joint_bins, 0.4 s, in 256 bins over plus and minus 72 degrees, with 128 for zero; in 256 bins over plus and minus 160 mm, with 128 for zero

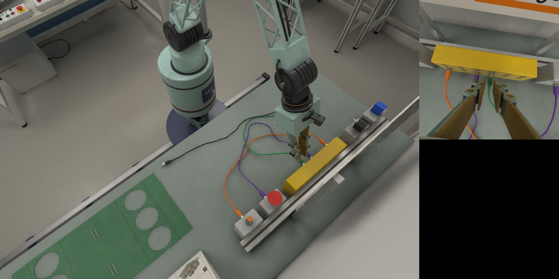R joints 19 24 121 1 15 -2, 716 -238 95, 32 -11 -94, -31 -95 0, 22. Torso joints 32. Base. Camera 703 -707 953, -31 35 -88, 84 54 -8

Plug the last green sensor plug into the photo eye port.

125 122 134 147 130 95 32 128 128 128 128
